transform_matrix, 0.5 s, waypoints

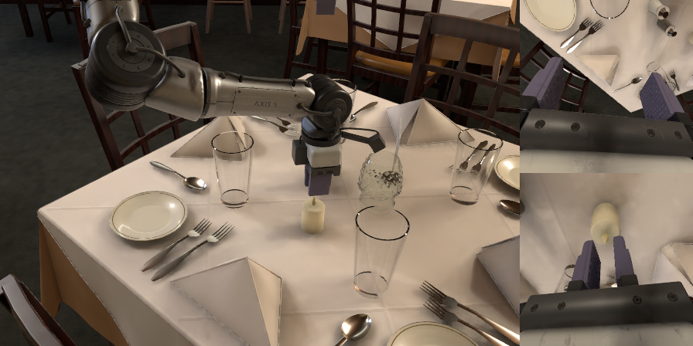R 425 -399 870, -1 0 -100, 18 -98 0, 20. L 447 -56 1109, 0 0 -100, 0 -100 0, 94. Camera 340 -1158 1429, -2 82 -58, 100 3 0
right matrix: 0.984 0.177 -0.005 0.425 0.177 -0.984 0.003 -0.399 -0.005 -0.004 -1.000 0.870; gripper: 0.020
left matrix: 1.000 0.000 0.000 0.447 0.000 -1.000 0.000 -0.056 0.000 0.000 -1.000 1.109; gripper: 0.094

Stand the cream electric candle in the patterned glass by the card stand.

right matrix: 0.984 0.177 -0.003 0.424 0.177 -0.984 -0.005 -0.397 -0.004 0.005 -1.000 0.835; gripper: 0.016
